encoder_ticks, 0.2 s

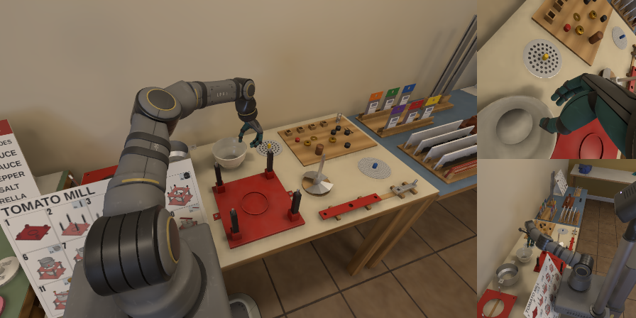R joints 6 73 -60 62 52 67 48, 502 -306 882, 11 46 -88, -22 -86 -47, 34, tips 13 16 104, 18 63 105, 4 63 105. Torso joints 591. Base. Camera -128 -111 1409, 71 -18 -68, -30 -95 -6
2114,2880,1369,2754,2642,2813,2597,34,13,16,104,18,63,105,4,63,105,591,0,0,2048

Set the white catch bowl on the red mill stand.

2125,2892,1376,2729,2647,2819,2609,34,13,16,104,18,63,105,4,63,105,591,0,0,2048
